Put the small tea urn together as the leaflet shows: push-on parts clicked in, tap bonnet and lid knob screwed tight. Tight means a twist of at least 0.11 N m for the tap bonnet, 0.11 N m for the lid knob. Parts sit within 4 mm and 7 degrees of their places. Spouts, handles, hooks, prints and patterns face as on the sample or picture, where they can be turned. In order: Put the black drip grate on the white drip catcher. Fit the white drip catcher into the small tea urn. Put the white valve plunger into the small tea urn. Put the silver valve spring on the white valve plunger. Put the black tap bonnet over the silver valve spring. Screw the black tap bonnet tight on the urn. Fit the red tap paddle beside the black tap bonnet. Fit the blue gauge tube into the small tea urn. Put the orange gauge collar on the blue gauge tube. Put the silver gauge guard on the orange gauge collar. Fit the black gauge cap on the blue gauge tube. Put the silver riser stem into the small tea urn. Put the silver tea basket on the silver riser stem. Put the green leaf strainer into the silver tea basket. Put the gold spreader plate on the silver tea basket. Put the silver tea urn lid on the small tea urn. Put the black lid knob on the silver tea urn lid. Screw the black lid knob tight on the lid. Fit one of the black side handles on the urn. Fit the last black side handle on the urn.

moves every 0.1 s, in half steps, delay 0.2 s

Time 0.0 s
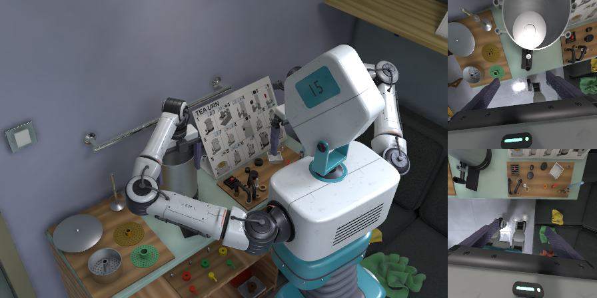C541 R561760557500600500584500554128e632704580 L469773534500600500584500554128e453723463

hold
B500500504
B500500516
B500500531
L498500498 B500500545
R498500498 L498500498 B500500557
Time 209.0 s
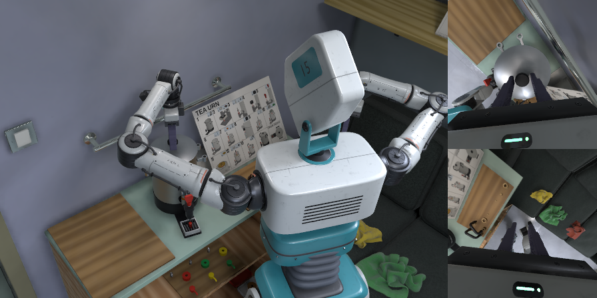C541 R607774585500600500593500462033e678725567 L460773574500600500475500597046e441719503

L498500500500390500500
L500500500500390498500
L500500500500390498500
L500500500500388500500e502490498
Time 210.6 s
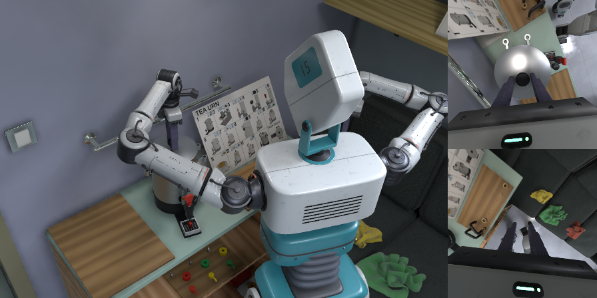C541 R607774585500600500593500462033e678725567 L460773574500600500544500410046e442714502

L500500500500436500500
L500500500500476500500
hold
L500500500500502500479
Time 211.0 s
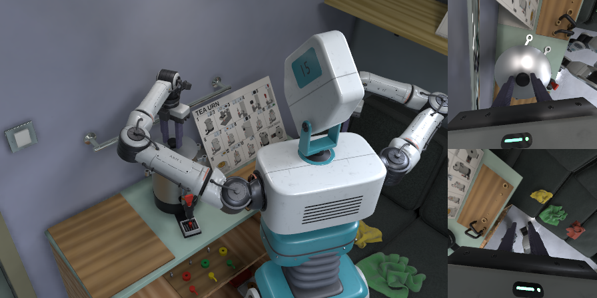C541 R607774585500600500593500462033e678725567 L460773574500600500587501450046e443712501

hold
hold
hold
hold
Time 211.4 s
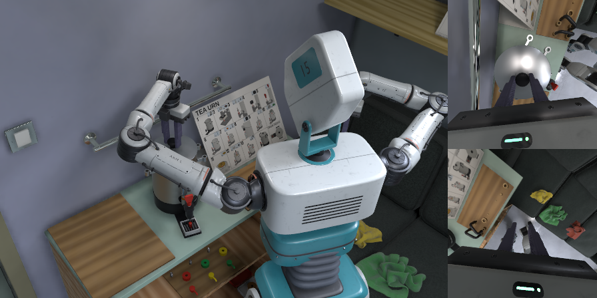C541 R607774585500600500593500462033e678725567 L460773574500600500587501450036e443712501

hold
L500500500500546500500
L500500500500592500500
L500500500500608500500e498504500
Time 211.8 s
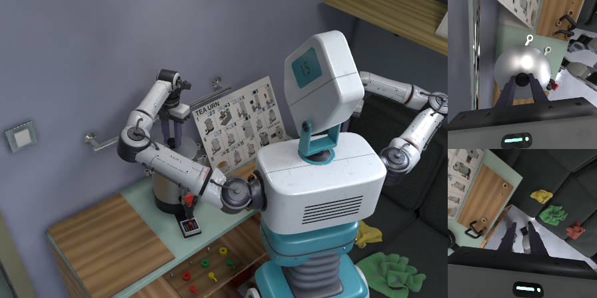C541 R607774585500600500593500462033e678725567 L460773574500600500585500447036e443712501

L500500500500610500500
L500500500500610500500
L500500500500610500500
L500502500500610500500
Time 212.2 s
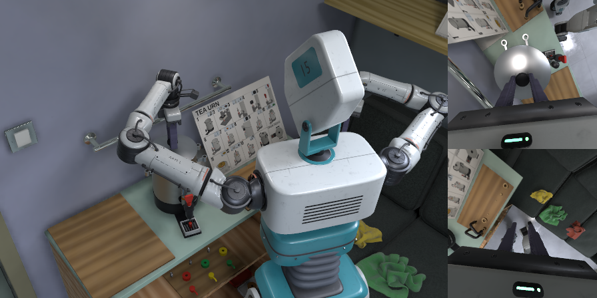C541 R607774585500600500593500462033e678725567 L460773574500600500519500402036e442713502

L500502500500610500500e500502500
L500502500500612500500
L500502500500612502500
L500502500500610502500
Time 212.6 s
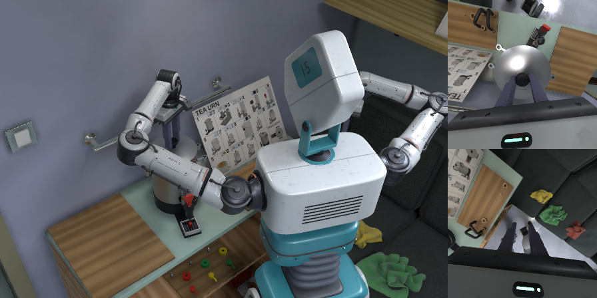C541 R607774585500600500593500462033e678725567 L460773574500600500440500420036e442715502

L500502500500610502500
L500502500500610502500e500502502
L500502500500610502500
L500502500500610502500
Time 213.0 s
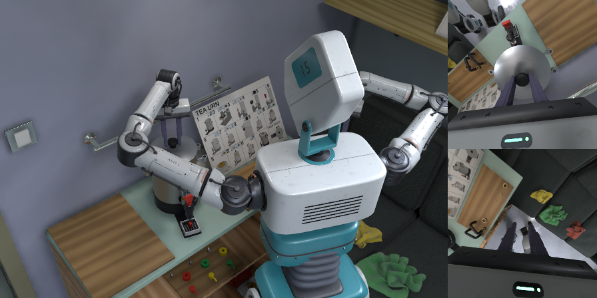C541 R607774585500600500593500462033e678725567 L460773574500600500400500491036e441717502

L500502500500610500500
L500502500500612500500e500502500
L500502500502612502500
L500502500502610502500
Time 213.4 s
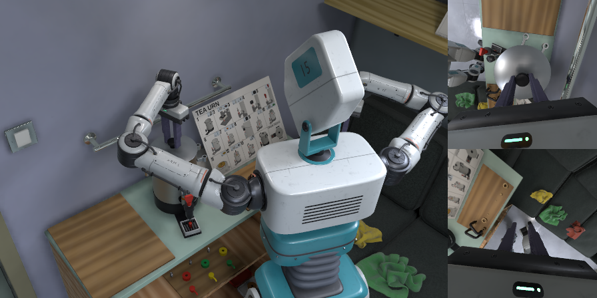C541 R607774585500600500593500462033e678725567 L460773574500600500426500568036e441718503

L500504500500610500500
L500504500500610500500
L500504500502610500500e498502498
L500504500502610500500
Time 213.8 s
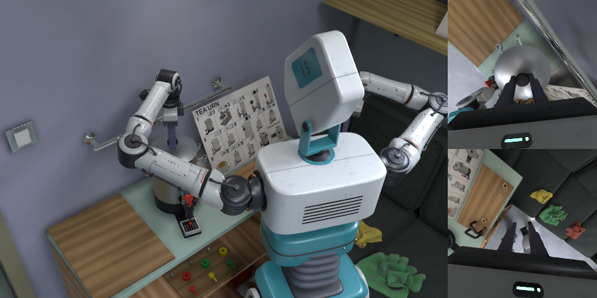C541 R607774585500600500593500462033e678725567 L460773574500600500501500600036e441719503

L500504500502610500500
L500504500502612500500
L500504500500612500500e498504498
L500504500500610500500
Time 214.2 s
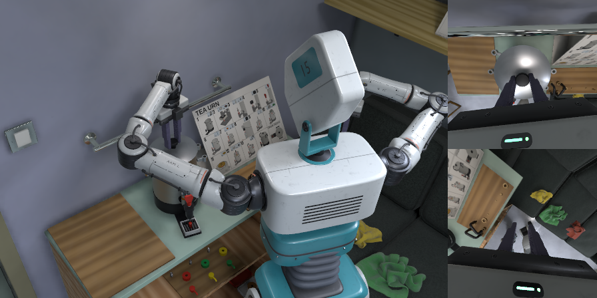C541 R607774585500600500593500462033e678725567 L460774574500600500575500567036e441720503

L500504500500602500510
L500504500500564500500
hold
L500502500500504500500
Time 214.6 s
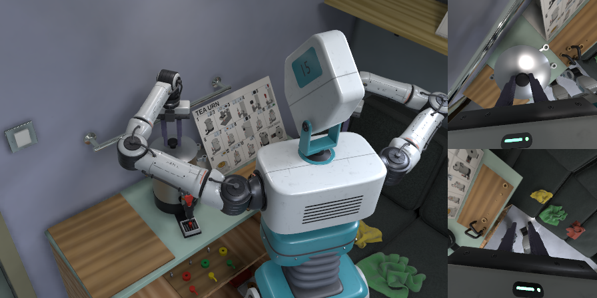C541 R607774585500600500593500462033e678725567 L460774574500600500600500496036e441721503

L500500500
hold
hold
L500500500500452500500
